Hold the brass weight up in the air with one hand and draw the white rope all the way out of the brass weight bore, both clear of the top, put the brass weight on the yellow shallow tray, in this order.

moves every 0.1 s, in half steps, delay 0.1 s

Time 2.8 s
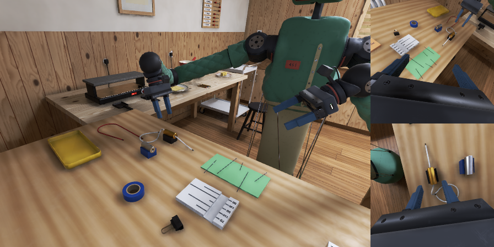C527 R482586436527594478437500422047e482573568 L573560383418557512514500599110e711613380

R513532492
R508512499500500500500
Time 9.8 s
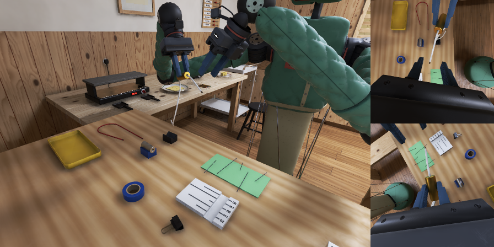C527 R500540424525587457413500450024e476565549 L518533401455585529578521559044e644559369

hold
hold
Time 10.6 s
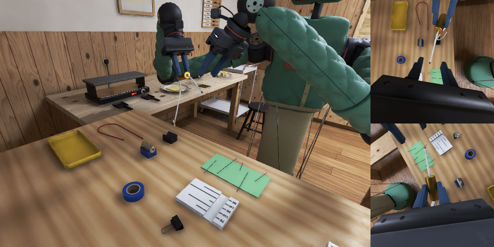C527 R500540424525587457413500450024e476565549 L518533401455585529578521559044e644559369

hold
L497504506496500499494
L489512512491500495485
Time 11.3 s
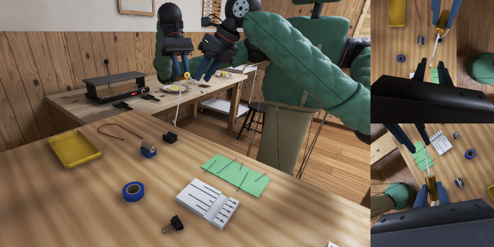C527 R500540424525587457413500450024e476564549 L513538404460589521579522558029e640557371

L487534510
L489530510500500500500
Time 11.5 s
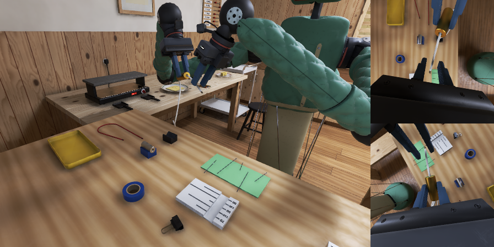C527 R500540424525587457413500450024e476564549 L511543405460589520578522558029e639558372

L495516507
hold
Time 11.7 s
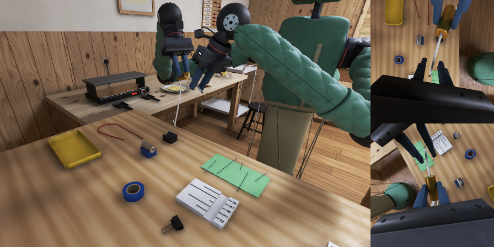C527 R500540424525587457413500450024e476564549 L510546406460589520579522558029e639560372

hold
L502496502500500500471
hold
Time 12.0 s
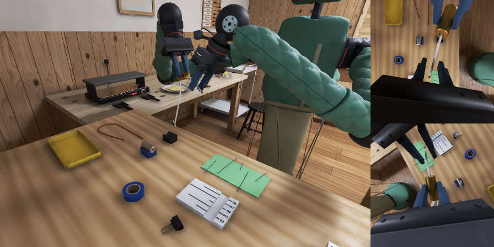C527 R500540424525587457413500450024e476564550 L510546406460589520579522558029e639560373

hold
hold
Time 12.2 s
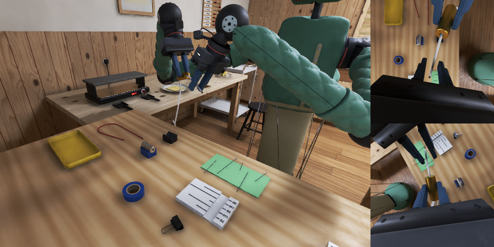C527 R500540424525587457413500450024e476564549 L510546406460590520579522558019e638560373

hold
hold
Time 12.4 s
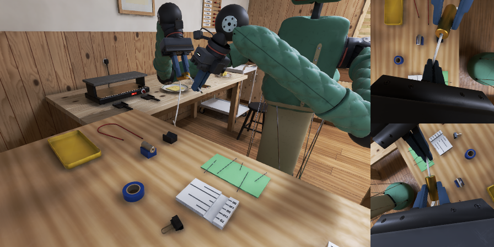C527 R500540424525587457413500450024e476564549 L510546406460590520579522558003e638560373

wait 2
R503494504 L509486491500494500500
R501494506 L515474478500488500500
R499494508 L525456460502482500500
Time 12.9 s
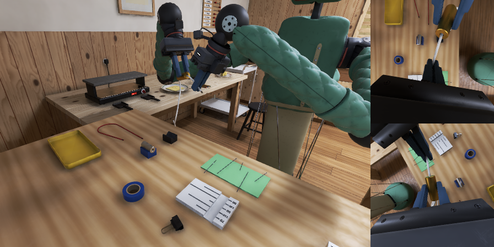C527 R500540424525587457413500450024e476564550 L510546406460590520578522559003e639560372

R498496512 L531446447504476499500
R496496515 L536436439504472499500e514476484
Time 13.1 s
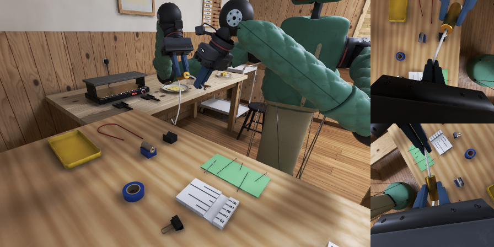C527 R500540425525587457413500450024e476564550 L512542402459590518574521564003e640558371

R494494517 L536432437504470499500
R493494521 L537434432504470499500
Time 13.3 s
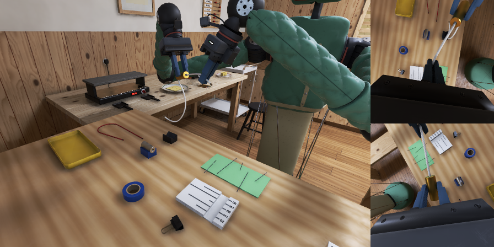C527 R499540426525587456413500450024e476564552 L515536395458589515567520571003e643555368

R491494523 L539436430504470499500e540438464
R491496525 L543440430504470499500e544436464
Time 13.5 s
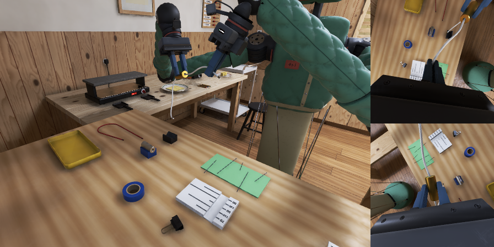C527 R498540428525587456413500450024e476563555 L519529388456589512559519578003e645552366

R490494528 L545442427504468499500
R488496530 L544450425506468499500
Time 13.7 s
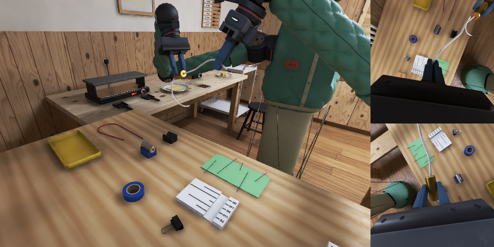C527 R497539430525587456413500450024e476562558 L523523381456589508550517585003e651544361

R486496530 L544450421504468499500
R488496528 L546456421504468497500e543448476
